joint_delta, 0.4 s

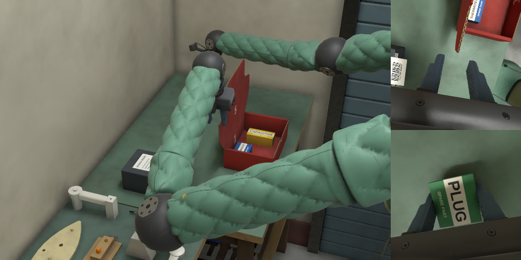R joints 56 25 -29 29 46 -63 -24, 1055 -543 835, 31 7 -95, 22 -98 0, 54. L joints 56 20 -67 102 62 -86 -4, 718 -119 1024, 5 -30 -95, -97 -25 3, 34. Torso joints 854. Camera -7 1067 1902, 47 -69 -55, -83 -56 0

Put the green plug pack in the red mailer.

R449566513698503403586498
